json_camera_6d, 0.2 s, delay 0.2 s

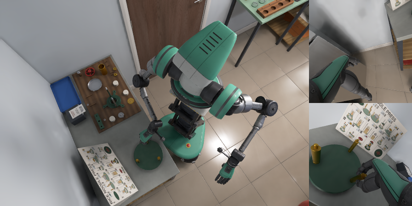R -54 277 1546, 6 38 92, -85 51 -15, 11, tips 14 35 124, 24 60 125, 6 63 124, -10 43 56, -22 42 51. L 438 458 1400, 6 38 92, 51 -81 30, 96, tips 15 12 123, 21 -106 124, 4 -106 125, -13 -107 122, -28 -104 102. Base. Camera 1609, -5 -39 -92
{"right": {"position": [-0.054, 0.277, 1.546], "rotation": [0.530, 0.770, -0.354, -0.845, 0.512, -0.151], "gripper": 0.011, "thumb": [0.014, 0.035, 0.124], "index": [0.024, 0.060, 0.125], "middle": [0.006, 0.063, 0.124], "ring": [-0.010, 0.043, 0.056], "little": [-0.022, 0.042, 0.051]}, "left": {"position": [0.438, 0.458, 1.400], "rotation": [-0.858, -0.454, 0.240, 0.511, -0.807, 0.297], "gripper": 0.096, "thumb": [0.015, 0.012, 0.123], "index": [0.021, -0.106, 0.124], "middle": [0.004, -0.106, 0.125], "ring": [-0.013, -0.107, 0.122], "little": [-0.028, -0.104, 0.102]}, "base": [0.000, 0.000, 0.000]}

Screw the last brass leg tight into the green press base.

{"right": {"position": [-0.059, 0.278, 1.545], "rotation": [-0.164, 0.917, -0.363, -0.985, -0.136, 0.102], "gripper": 0.000, "thumb": [0.017, 0.052, 0.117], "index": [0.022, 0.053, 0.122], "middle": [0.006, 0.058, 0.122], "ring": [-0.011, 0.043, 0.056], "little": [-0.022, 0.042, 0.051]}, "left": {"position": [0.437, 0.458, 1.400], "rotation": [-0.858, -0.454, 0.241, 0.511, -0.807, 0.296], "gripper": 0.096, "thumb": [0.015, 0.012, 0.123], "index": [0.021, -0.106, 0.124], "middle": [0.004, -0.106, 0.125], "ring": [-0.013, -0.107, 0.122], "little": [-0.028, -0.104, 0.102]}, "base": [0.000, 0.000, 0.000]}
